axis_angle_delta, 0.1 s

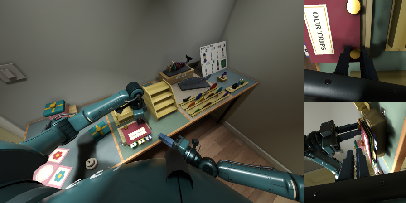R 352 13 106, 48 87 -10, -9 -7 -99, 6. L 441 149 80, -1 1 -100, 90 44 -1, 20. Base. Head 10 45. Camera 109 14 578, 70 12 -71, 17 -98 0

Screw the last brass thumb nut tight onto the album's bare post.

right position: 0.0 0.0 0.0; rotation: 0.47 -0.25 0.85 0.1; gripper: 0.8
left position: 0.0 -0.1 0.0; rotation: 0.00 0.00 -1.00 17.7; gripper: 1.4
base: 0.0 0.0 0.0
